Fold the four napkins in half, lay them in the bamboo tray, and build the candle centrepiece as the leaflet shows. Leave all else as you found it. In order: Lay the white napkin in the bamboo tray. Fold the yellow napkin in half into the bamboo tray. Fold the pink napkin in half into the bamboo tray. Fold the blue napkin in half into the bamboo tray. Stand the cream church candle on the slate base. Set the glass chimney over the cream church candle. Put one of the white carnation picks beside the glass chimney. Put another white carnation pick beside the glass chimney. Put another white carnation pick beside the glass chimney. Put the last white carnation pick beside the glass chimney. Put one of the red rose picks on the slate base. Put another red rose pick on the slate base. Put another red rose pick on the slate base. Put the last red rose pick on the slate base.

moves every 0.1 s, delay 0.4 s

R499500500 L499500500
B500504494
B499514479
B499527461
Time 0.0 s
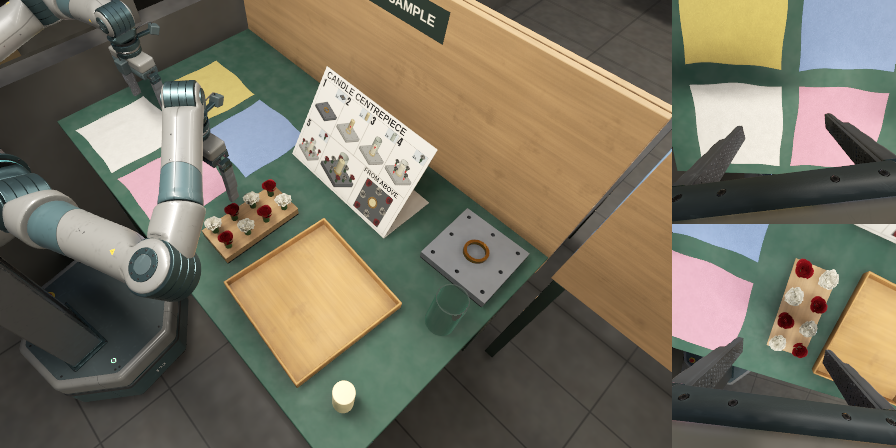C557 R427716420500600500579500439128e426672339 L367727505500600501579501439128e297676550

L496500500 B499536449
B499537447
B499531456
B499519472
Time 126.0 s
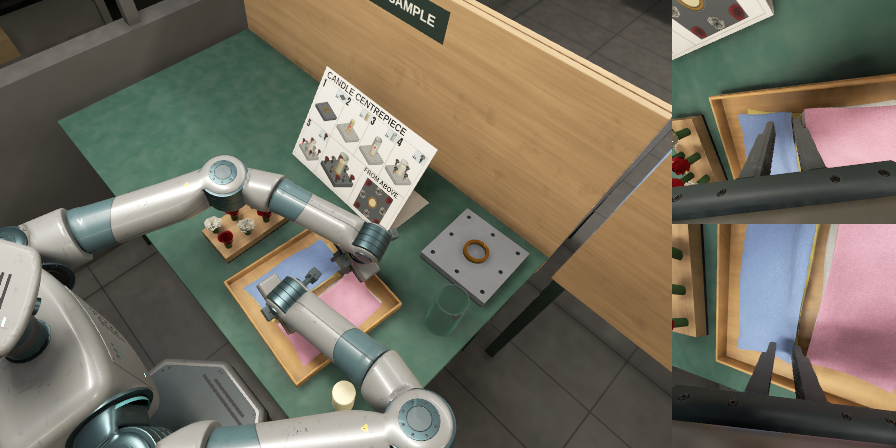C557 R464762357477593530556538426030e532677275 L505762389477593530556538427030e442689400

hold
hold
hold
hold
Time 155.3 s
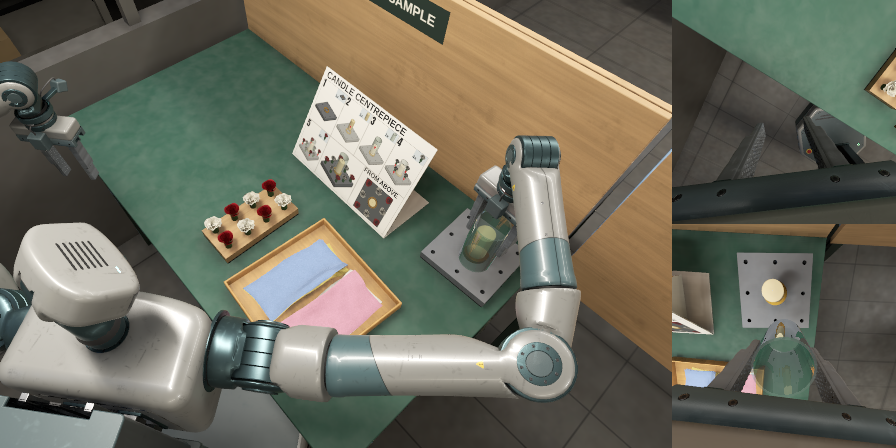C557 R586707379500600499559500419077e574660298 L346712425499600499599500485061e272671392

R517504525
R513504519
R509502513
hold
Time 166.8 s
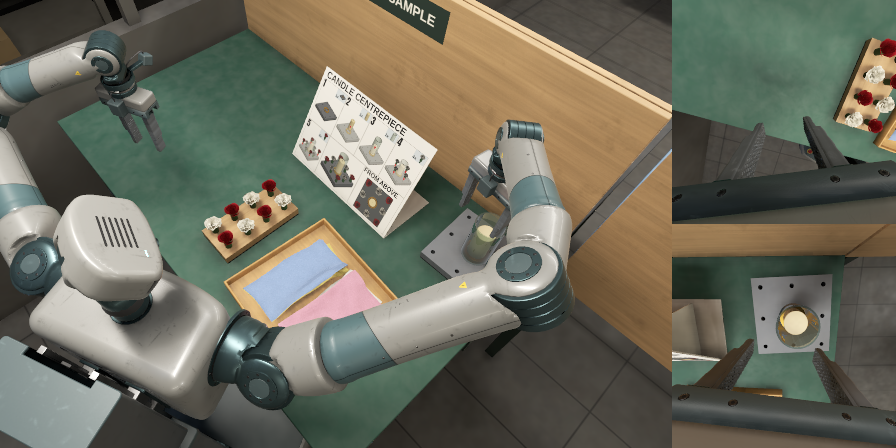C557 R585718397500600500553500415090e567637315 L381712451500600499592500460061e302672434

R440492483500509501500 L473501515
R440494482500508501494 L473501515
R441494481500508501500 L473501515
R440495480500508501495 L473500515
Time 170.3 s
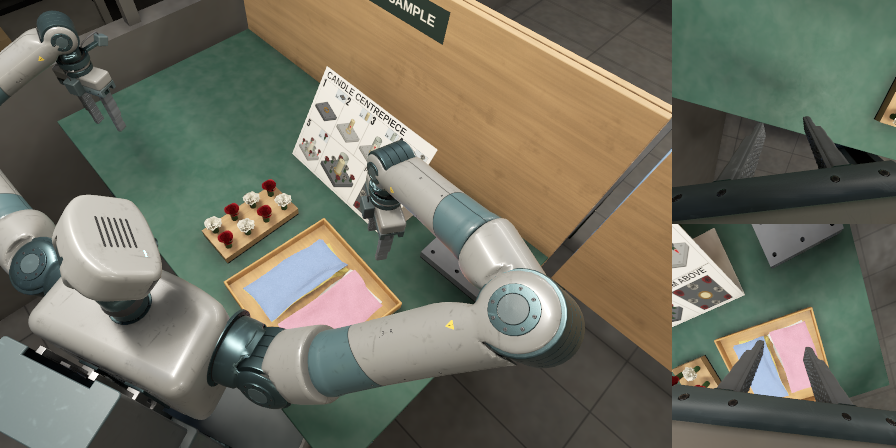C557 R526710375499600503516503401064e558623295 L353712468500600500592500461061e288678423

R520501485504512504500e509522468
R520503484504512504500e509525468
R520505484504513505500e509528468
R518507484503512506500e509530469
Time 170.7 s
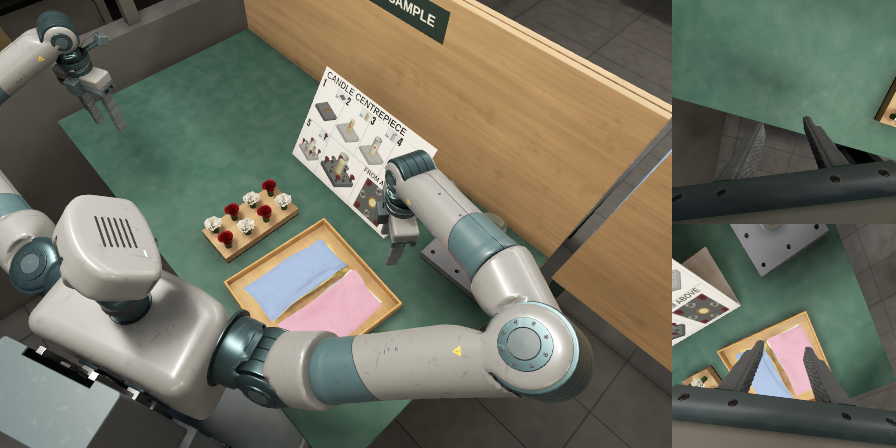C557 R532709371497600506506506400064e560627288 L353712468500600500592500461061e288678423

R516510485503512507500
R514512486503512507500
R512514488504512508500
R510516490504511509500
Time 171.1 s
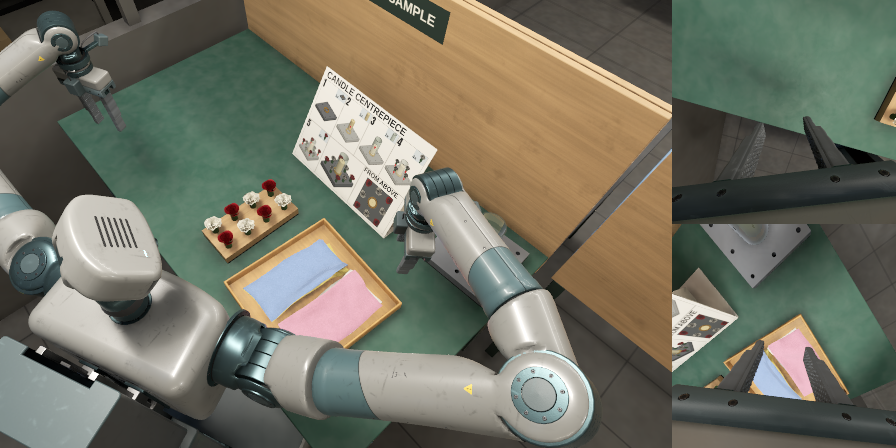C557 R539710367493599512491511401064e563635276 L353712468500600500592500461061e288678423

R506519493503510510500
R503521496502509510500e512547489
R499522500502507510500e512548494
R495522504502506510500e512550498
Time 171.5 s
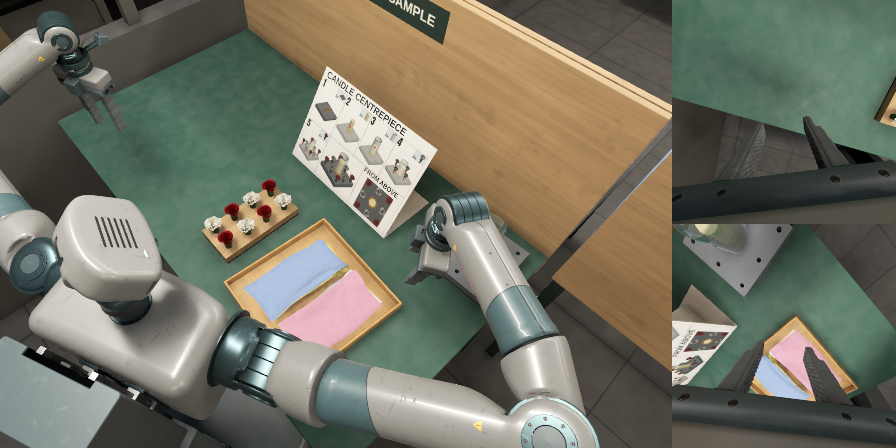C557 R545714362485597518474514405064e568653264 L353712468500600500592500461061e288678423

R491523507501505510500e513552506
R488523510501503510500e513553513
R484522514500502510500e513552518
R481520518500500510500e512551524
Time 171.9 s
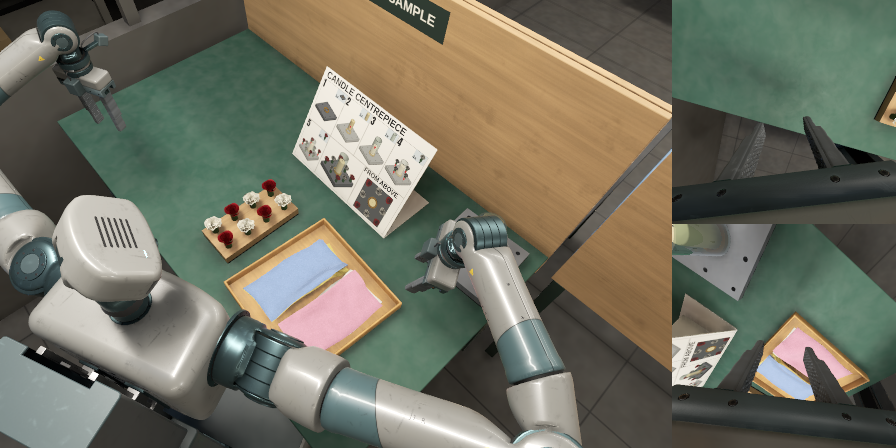C557 R546720361477595523463513408064e571665261 L353712468500600500592500461061e288678423

R477519521500499509500e512547531
R474517524499498508500e512542536
R471515525499496506500e510537541
R469512528498495505500e510532547
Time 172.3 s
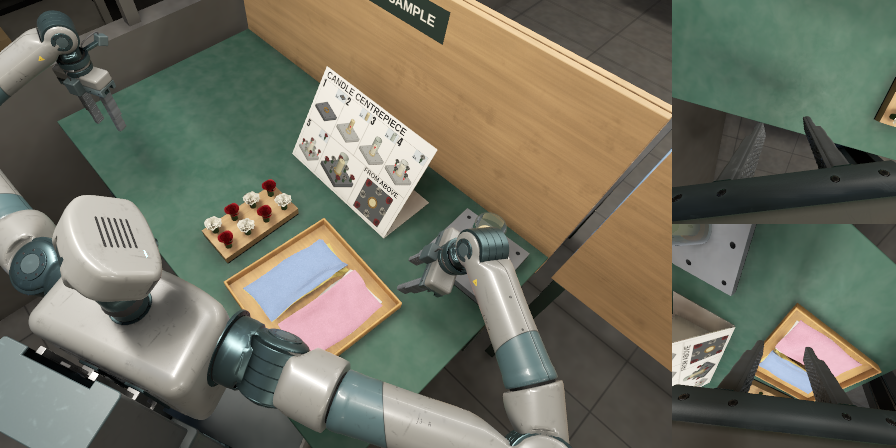C557 R542728365465590526458509410064e576687267 L353712468500600500592500461061e288678423

R466508530498493504500e508529556
R466507528498493502500e506521554
R465505527498493501500e504514554
R465504526497493499500e502509558
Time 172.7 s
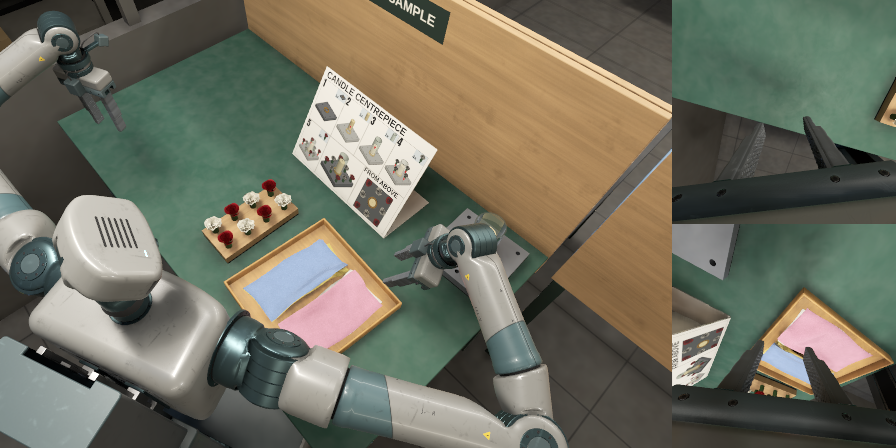C557 R535733371457587524459505409064e579698275 L353712468500600500592500461061e288678423

R466501525497492497500e500504560
R467500524497492496500e499498557
R468499521498492495500e496492556
R470498520498492493500e495487555
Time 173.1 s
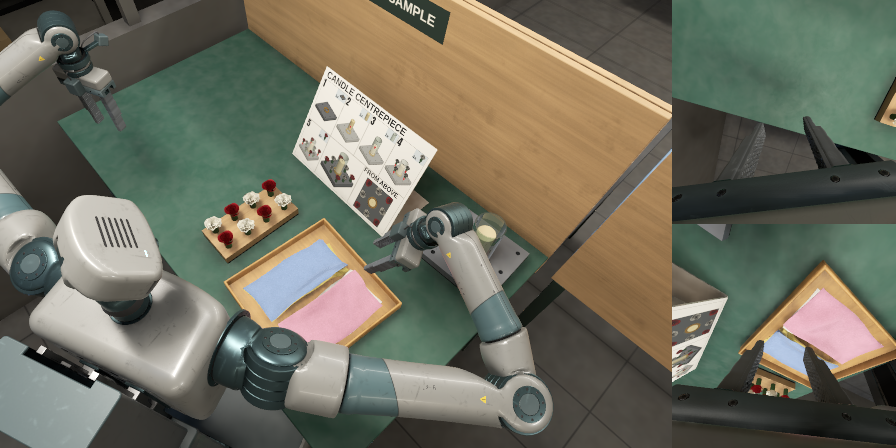C557 R522736383452586517467501406064e581707299 L353712468500600500592500461061e288678423

R472497518498492492500e492484555
R474497517498493491500e490480553
R476496515498493490500e491477547
R479496513498494490500e489475544
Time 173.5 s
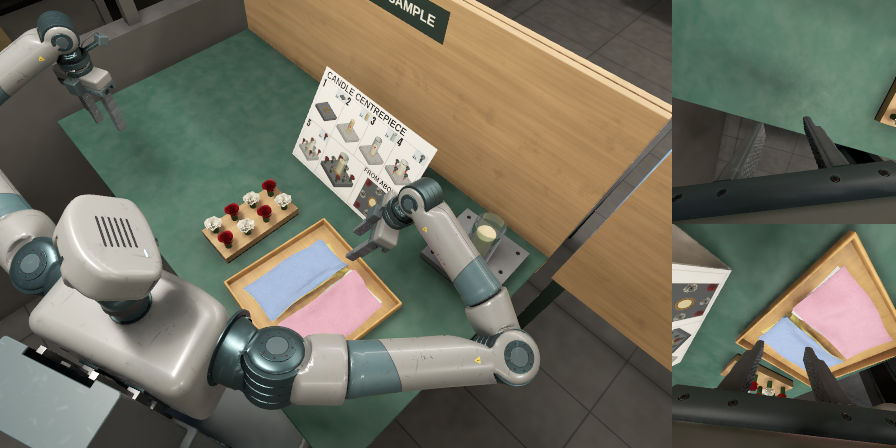C557 R511736391455589509476498403064e580705318 L353712468500600500592500461061e288678423

R482495512499495489500e487473542
R484495511499495489500e487473539
R486496509499496489500e486473535 Le500501500
R489495508500496489500e486472530
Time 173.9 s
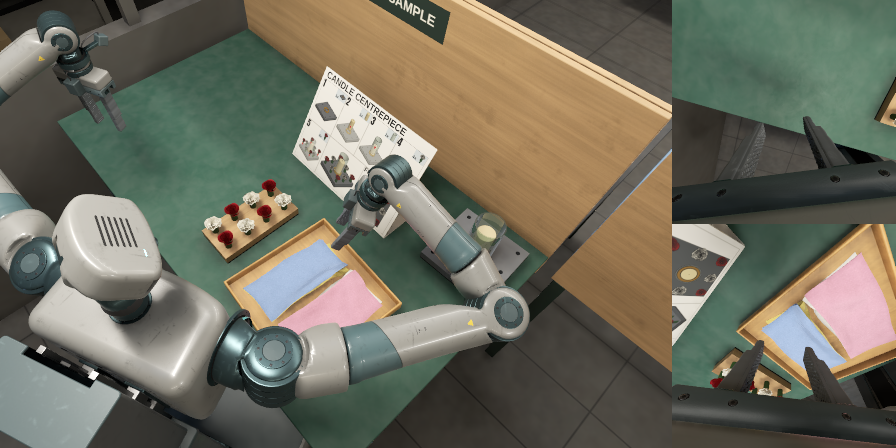C557 R503735396463593504484498401064e578700332 L353712468500600500592500461061e288678423

R491495508500497489500e486474528
R492495507500497490500e486475525
R493496506500498491500e486475522
R495497504500498491500e488478518
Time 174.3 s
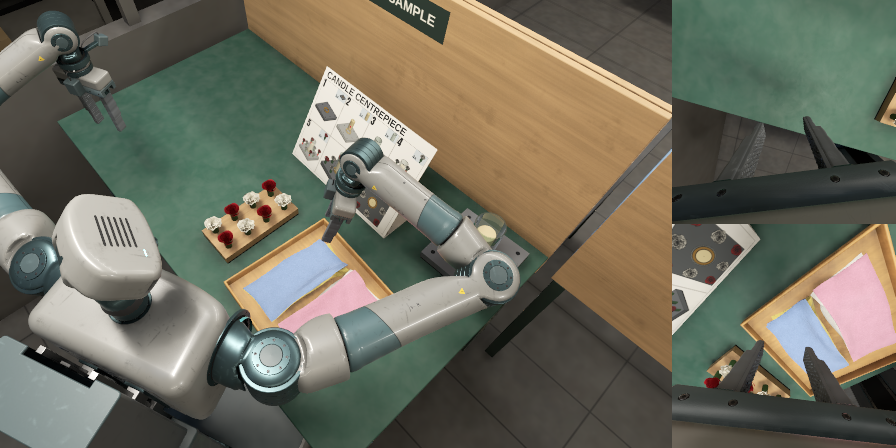C557 R496733401477597500490498401064e572689348 L352712468500600500592500461061e288678423

R497496504501498492500e488479515
R498496503501499493500e490482512
R498497502501499494500e492487510
R499498502500499495500
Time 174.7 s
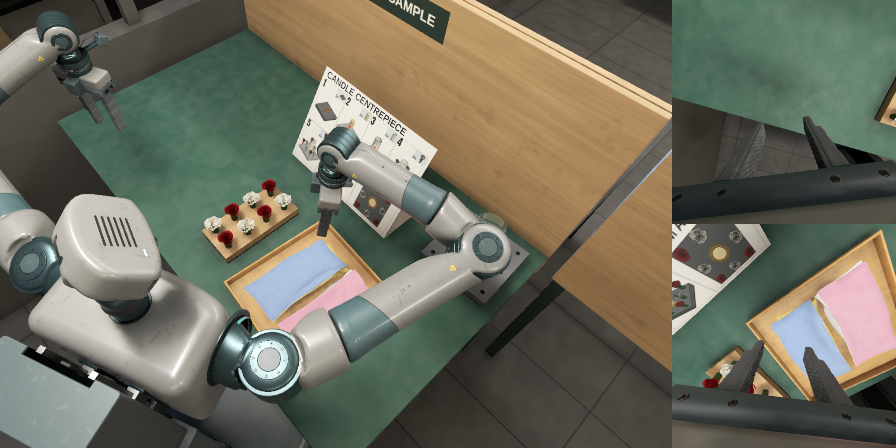C557 R494732403488599499493498400064e569682354 L352712468500600500592500461061e288678423

R499499501
R500499501500500498500e497494503
hold
hold
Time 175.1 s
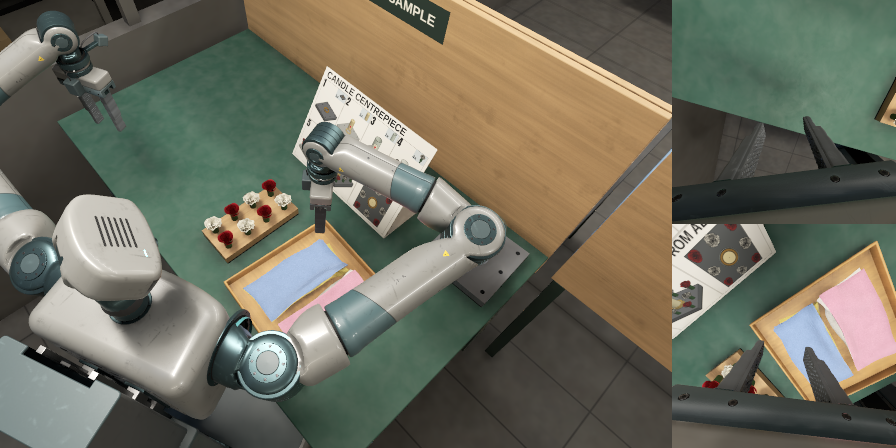C557 R493730405497600500494500400064e565675359 L352712468500600500592500461061e288678423

hold
R496501502
R491501507
R486502513
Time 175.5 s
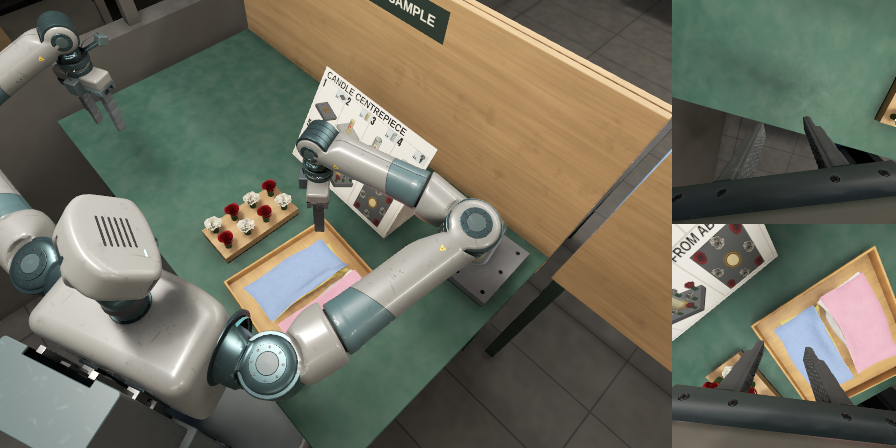C557 R493730405500600500495500400064e564673360 L352712468500600500592500461061e288678423

R481502518
R477504523
R473506527
R471508529
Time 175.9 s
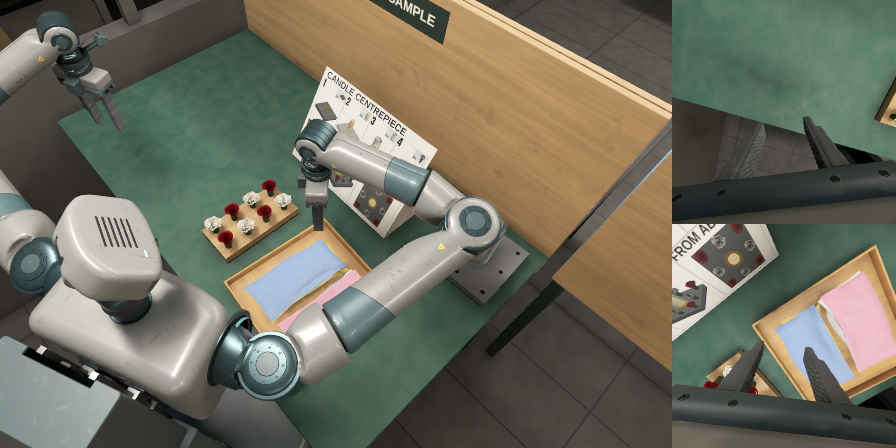C557 R492730406500600500495500400064e563673362 L352712468500600500592500461061e288678423

R471509529
R473511528
R474512527e475503525
R476515527
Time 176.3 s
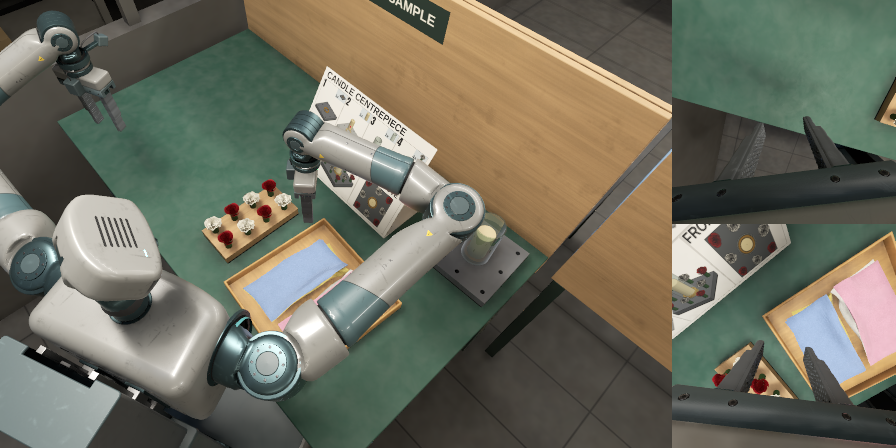C557 R483731415500600499495499400064e554674373 L352712468500600500592500461061e288678423

R477517525
R479519522501500500500
R483519518
R487517513
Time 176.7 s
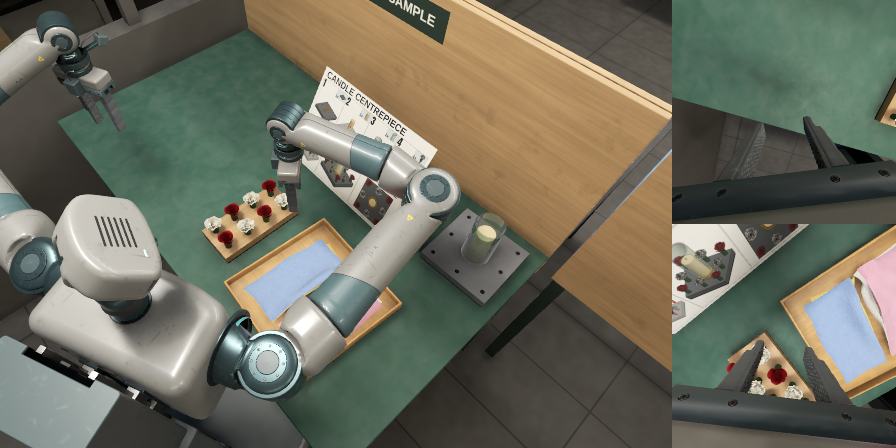C557 R474735425500600499494499400064e545675382 L352712468500600500592500461061e288678423

R492514509
R495509505
hold
hold
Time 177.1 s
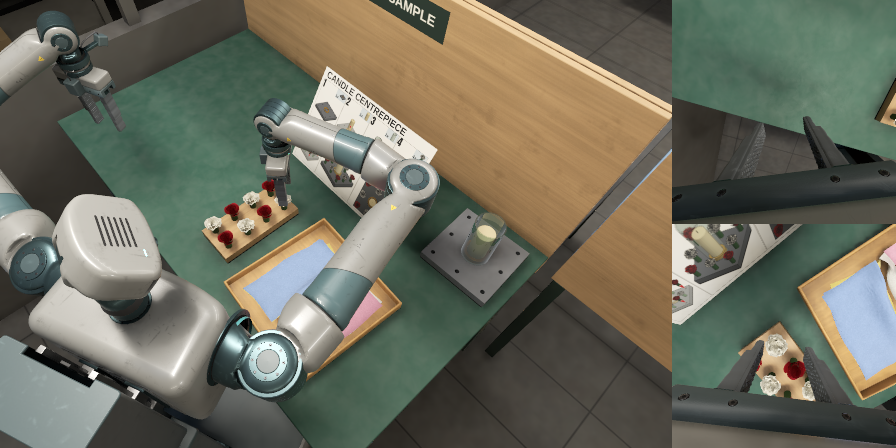C557 R467740432500600499495499400064e539678387 L352712468500600500592500461061e288678423

hold
R501504499501500500497
R501509499
R501516499
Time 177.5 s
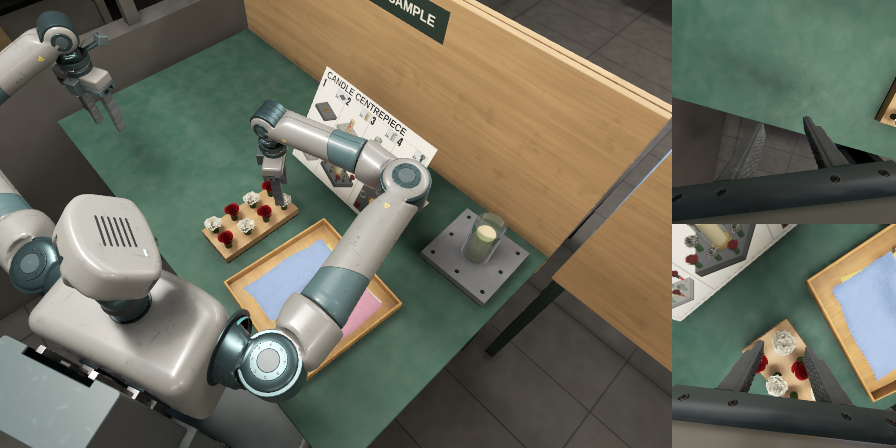C557 R465744434500600500494500400064e537680390 L352712468500600500592500461061e288678423

R501521498
R501524498
R501524499
R500521499500500500497
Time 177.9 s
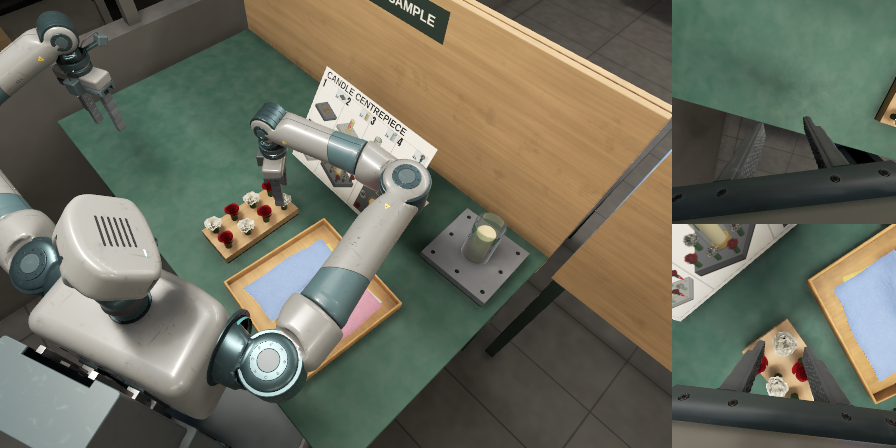C557 R465745435500600501495501400061e537681389 L352712468500600500592500461061e288678423

R500516499
R501510499
hold
hold
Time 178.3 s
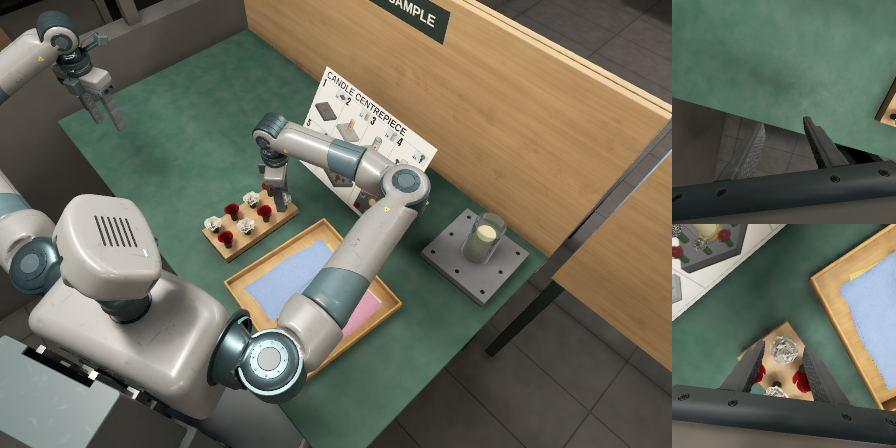C557 R465754434500600500495500400058e537686390 L352712468500600500592500461061e288678423

hold
hold
hold
R500500499500500500497
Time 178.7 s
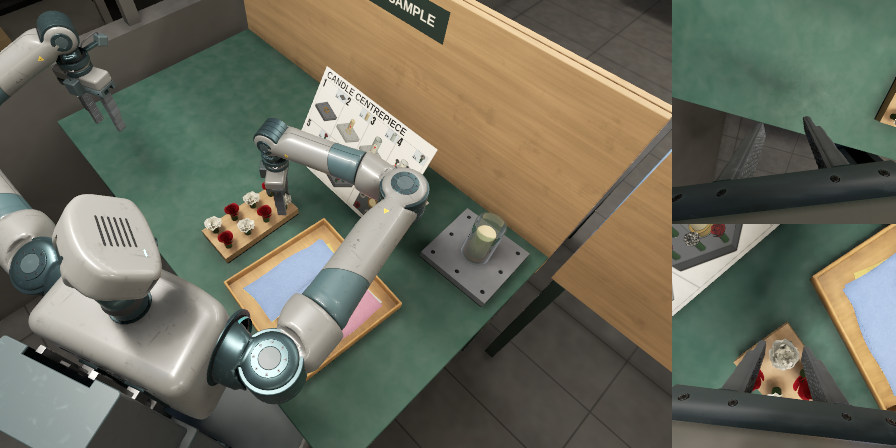C557 R465756434500600500495500400058e537688390 L352712468500600500592500461061e288678423

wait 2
R500500499500500500497
hold
R500500499500500500497
hold
R500501499501500500497
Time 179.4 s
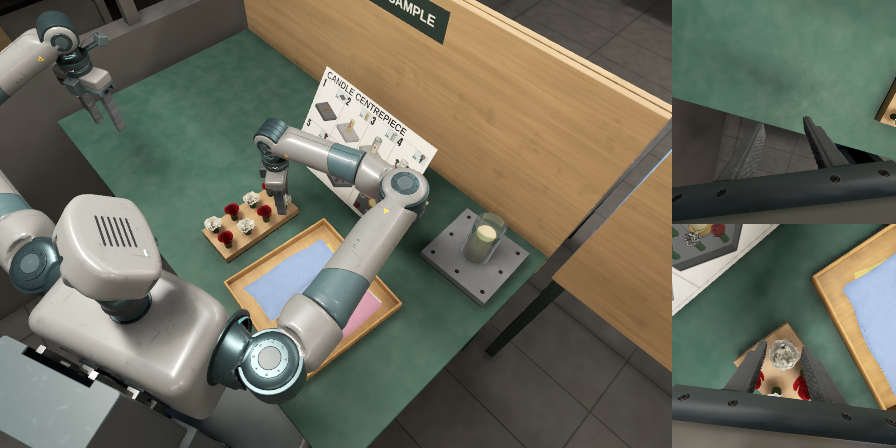C557 R465756434500600500495500400055e537688390 L352712468500600500592500461061e288678423

hold
R501501498500500500497
hold
hold
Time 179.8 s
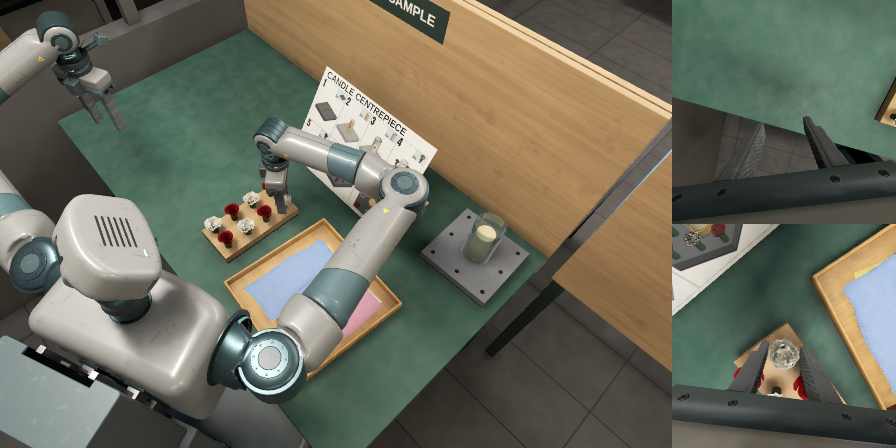C557 R465756434500600500495500400046e537688390 L352712468500600500592500461061e288678423

hold
R500501499
hold
hold
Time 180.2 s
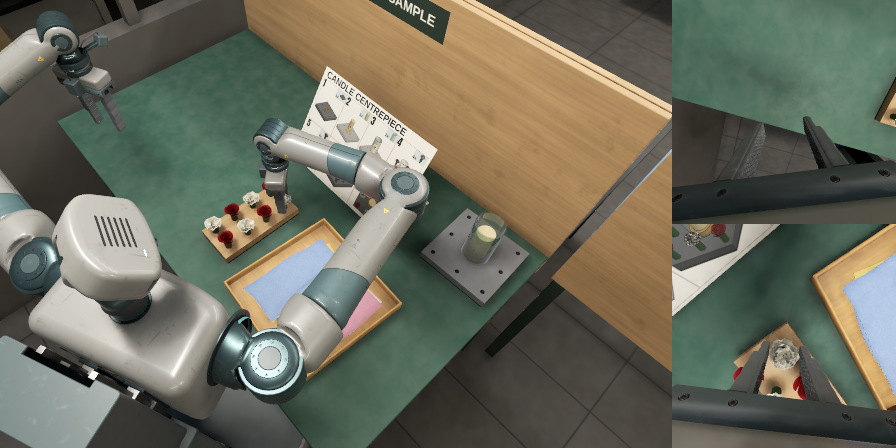C557 R465756434500600500495500400046e537688390 L352712468500600500592500461061e288678423

R500500499
R500499499
R500497499
R500495499
R501493499
R501493499
R501493499
R500493499
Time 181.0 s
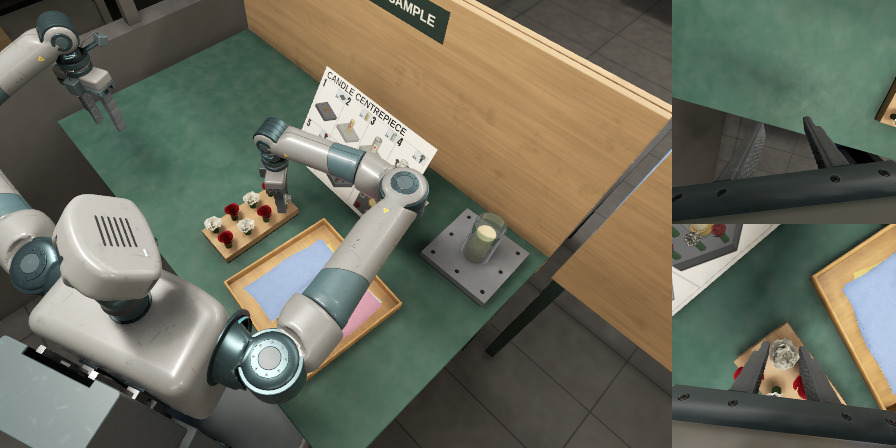C557 R465755434500600500495500400046e537687390 L352712468500600500592500461061e288678423

R500493499
R500492499
R500493499
R500493499
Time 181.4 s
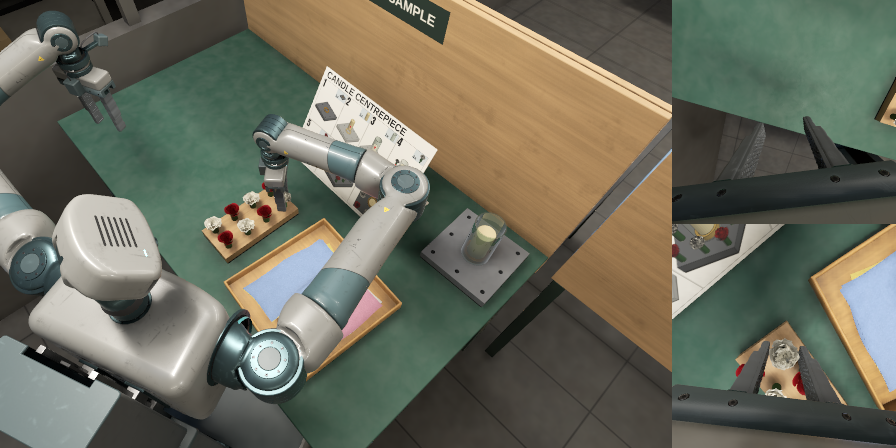C557 R465753434500600500495500400046e537686390 L352712468500600500592500461061e288678423

R500493499500500501500
R500493499
R501493499
R501493499
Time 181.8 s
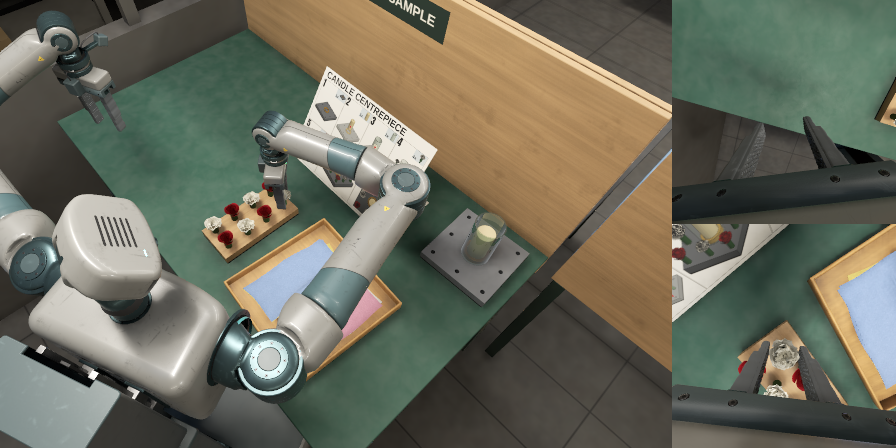C557 R465750434500600500495500400046e537685390 L352712468500600500592500461061e288678423

R501493499
R500495499
R500496498
hold
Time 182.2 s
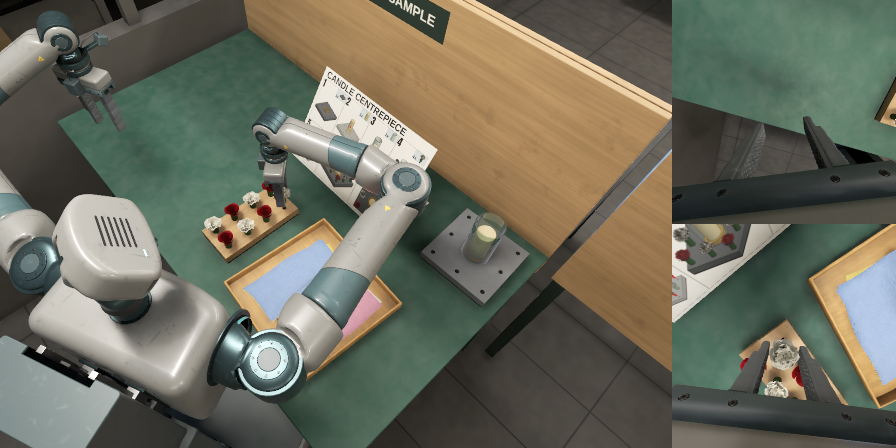C557 R465748434500600500495500400046e537683389 L352712468500600500592500461061e288678423

hold
hold
R501501499
hold
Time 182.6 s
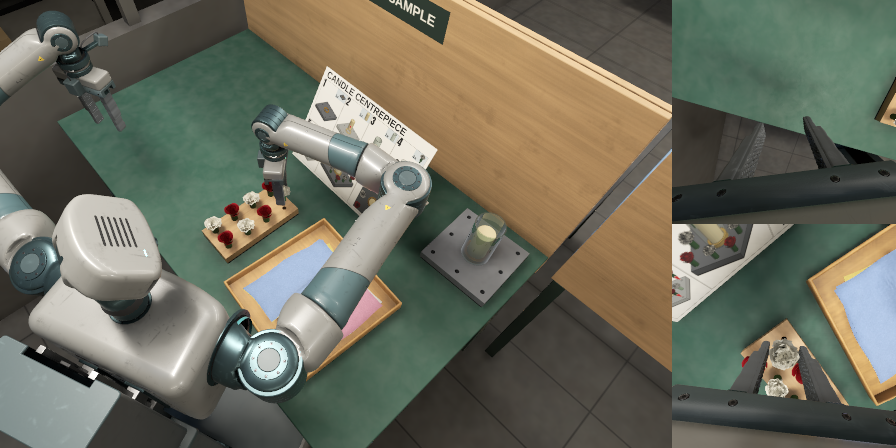C557 R465746434500600500495500400046e537682389 L352712468500600500592500461061e288678423

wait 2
R501494499
R501487499
R502477498
R504472497
R508472495500498500500
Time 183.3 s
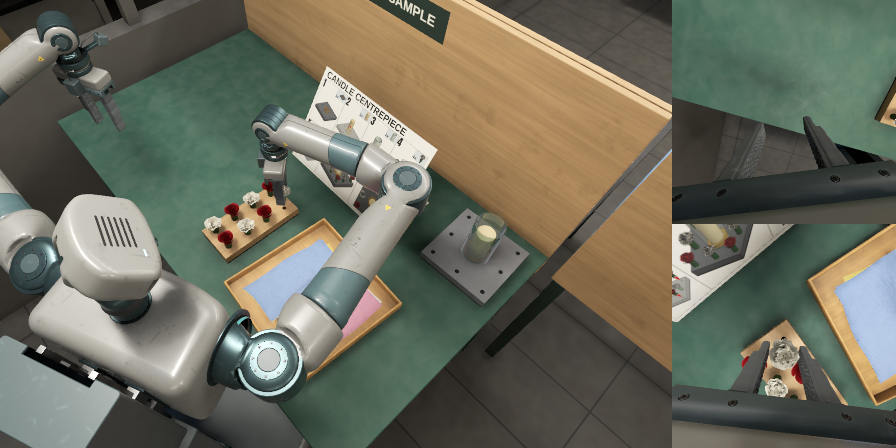C557 R465746434500600500495500400046e537682389 L352712468500600500592500461061e288678423

R514476492500497499500
R521482487500496499500
R528485482500495500500e523490479
R535487477500495500500
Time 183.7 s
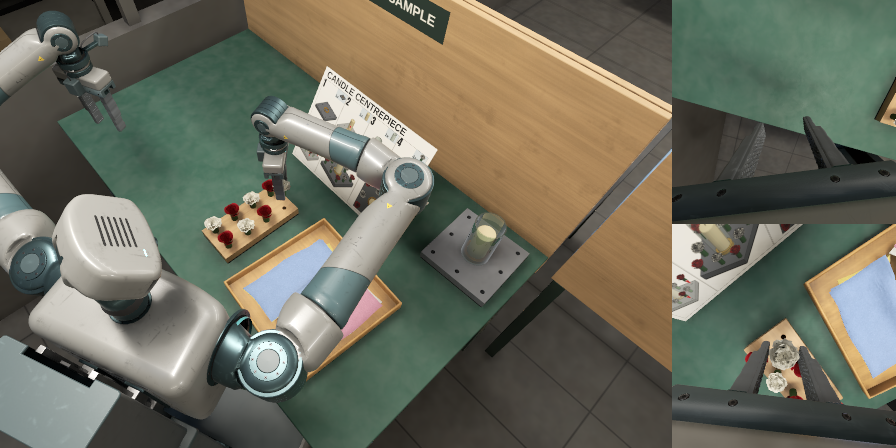C557 R467737434500600500495500400046e538677388 L352712468500600500592500461061e288678423

R541488472500495500500
R545490469500495500500
R549492467500495500500
R550494467500494500500
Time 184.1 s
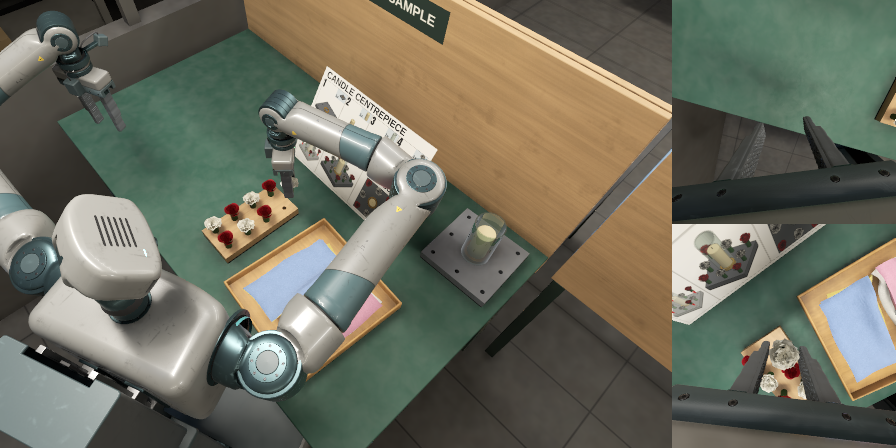C557 R475731429500600500500500400046e545674382 L352712468500600500592500461061e288678423

R550495467499494500500
R548497469499495500500e532502454
R547499471499495500500
R545500473500495499500
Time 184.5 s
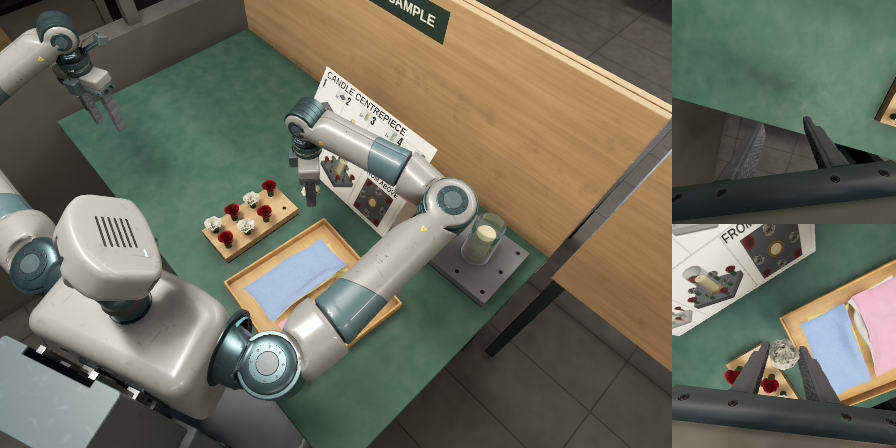C557 R491728419500600501507501400046e558674368 L352712468500600500592500461061e288678423

R545500475500494499500
R544500476500494499500
R545500477499494500500
R545501477499495500500
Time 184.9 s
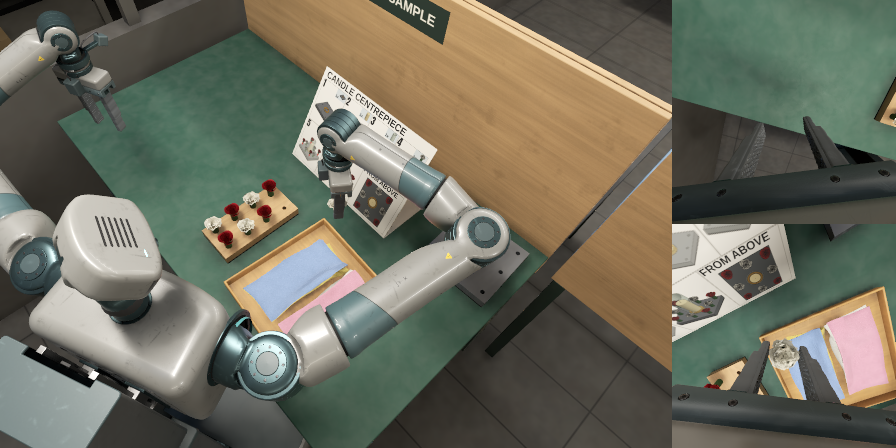C557 R507727409500600501513501401046e569675352 L352712468500600500592500461061e288678423

R546501477499495500500
R546501477500494500500e513506457
R546501478500494499500e512504456
R547500479500494499500
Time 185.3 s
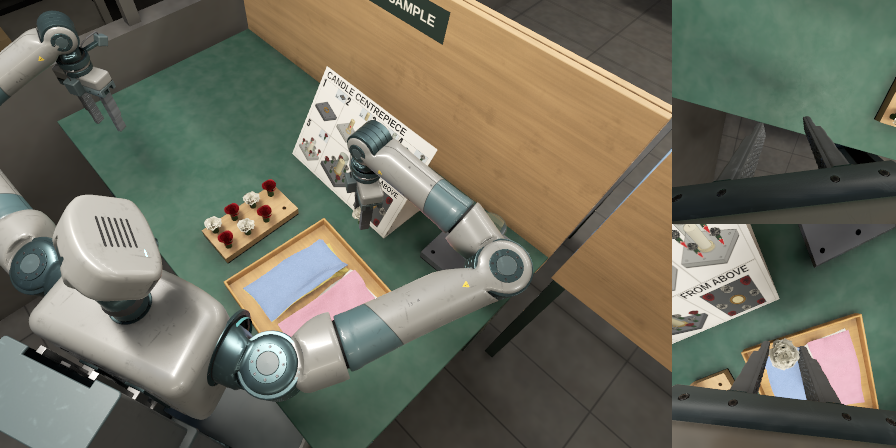C557 R520727402500600501519501402046e574677341 L352712468500600500592500461061e288678423

R546500480500494499500
R546500481500494500500
R546501482500495500500
R545501484500495500500
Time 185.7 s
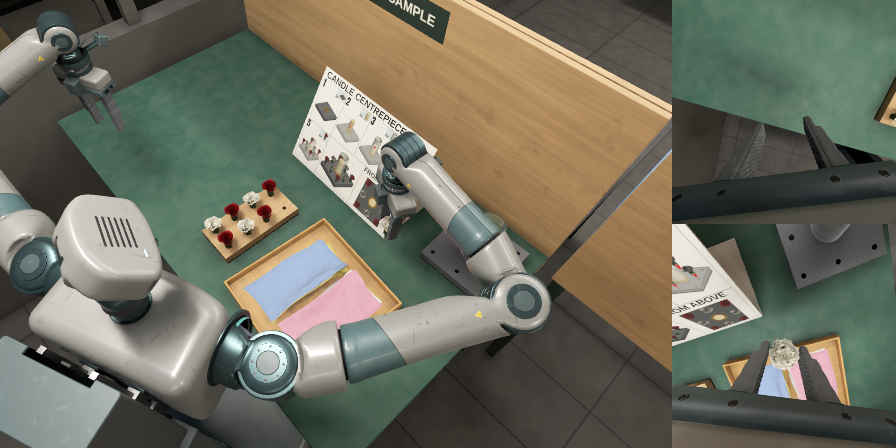C557 R536727395500600500526501403046e579680326 L353712468500600500592500461061e288678423

R545501485500495499500
R545502487500494499500
R547504488500494499500
R550511491500494499500
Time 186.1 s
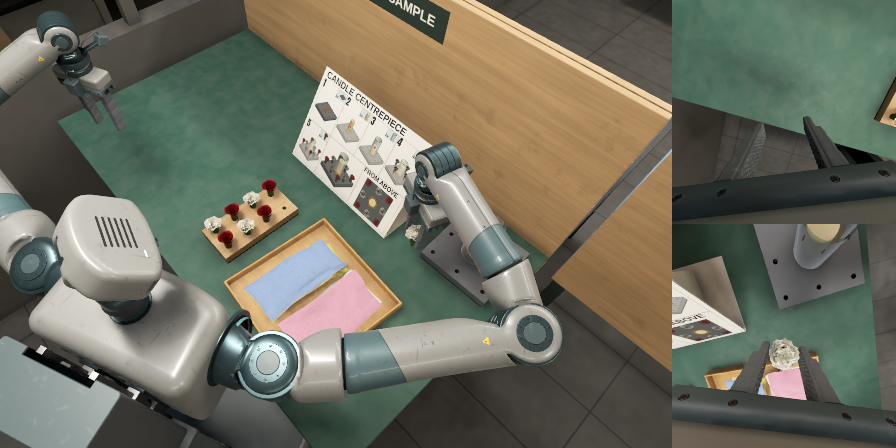C557 R552727389499600500532501405046e582682314 L353712468500600500592500461061e288678423

R551518492500494499500e500504485
R544525495500495499500
R534529496500495499500
R519531498
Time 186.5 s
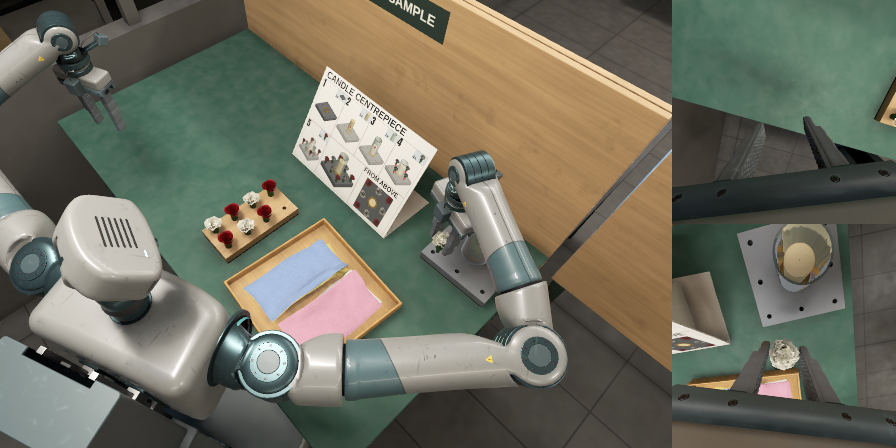C557 R570728385499600500540501408046e582685304 L353712468500600500592500461061e288678423

R508531498
R502527499
R500522499
R500514499
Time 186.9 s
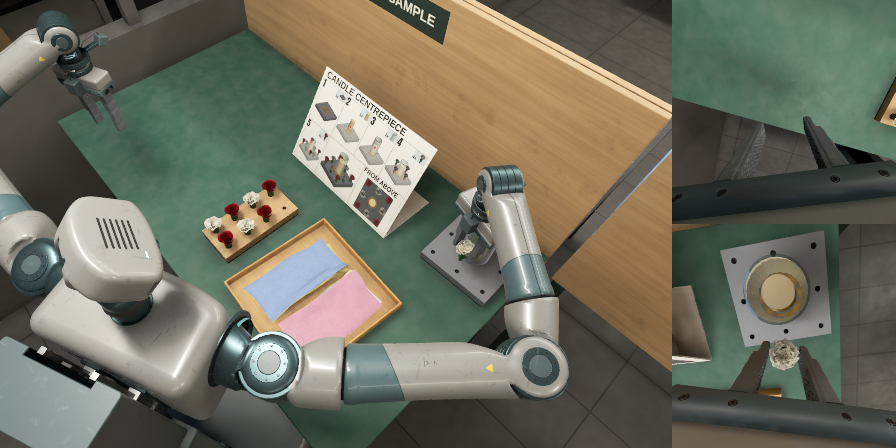C557 R582736383500600500544500410046e582686301 L353712468500600500592500461061e288678423

hold
hold
hold
hold
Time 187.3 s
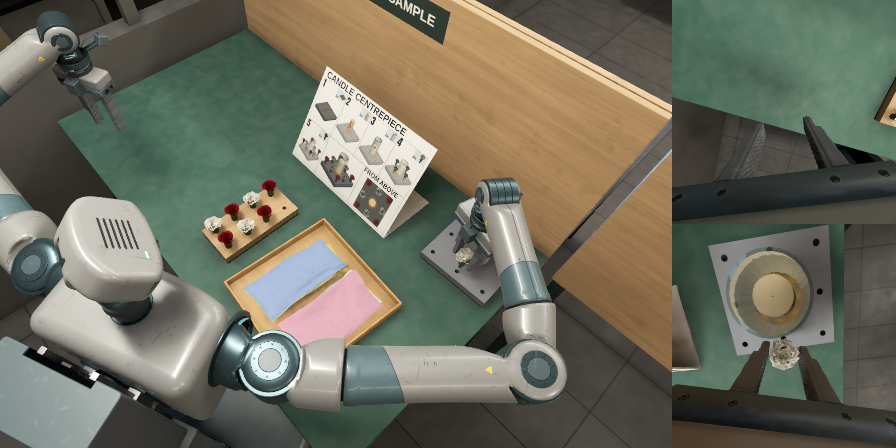C557 R583746383500600500545500411046e582690299 L353712468500600500592500461061e288678423

hold
R499501500
R499502500
R499503500
R500504499
R500505499
R500507499
R499508499
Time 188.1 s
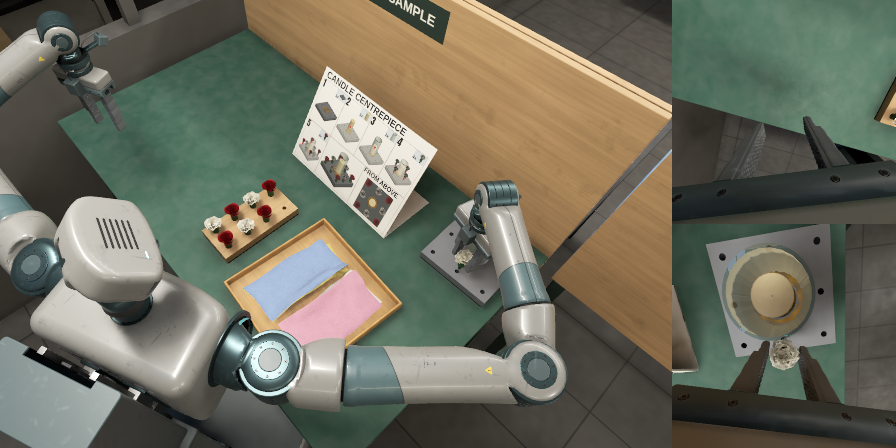C557 R583746383500600500545500411046e582690299 L353712468500600500592500461061e288678423

R499508499
R499507499
R500507499
R500507500
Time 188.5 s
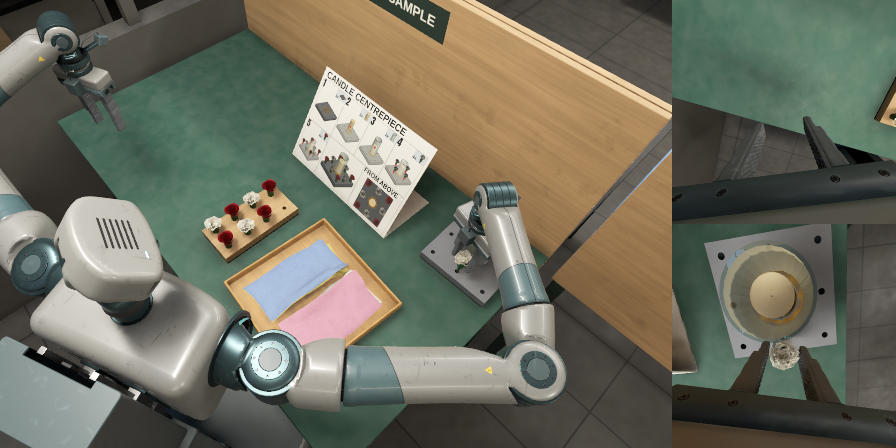C557 R583748383500600500545500411046e582690299 L353712468500600500592500461061e288678423

R500508500
R499508500
R499508499
R499508499
